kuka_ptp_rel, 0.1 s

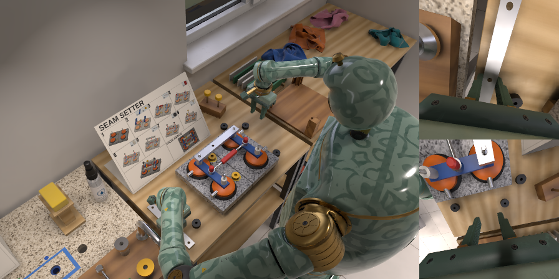R joints 47 64 -48 117 110 -117 9, 396 -325 148, 0 1 -100, 97 -26 0, 38. L joints 61 41 -83 93 90 -91 66, 449 211 14, 0 -1 -100, -25 -97 1, 28. Torso joints 366. Base. Camera 114 613 1123, 30 -57 -77, -87 -49 2

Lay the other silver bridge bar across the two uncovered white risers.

R: PTP_REL {A1 -0.21, A2 0.11, A3 0.05, A4 -0.06, A5 -0.22, A6 0.28, A7 -0.30}
L: GRIP(17.0)
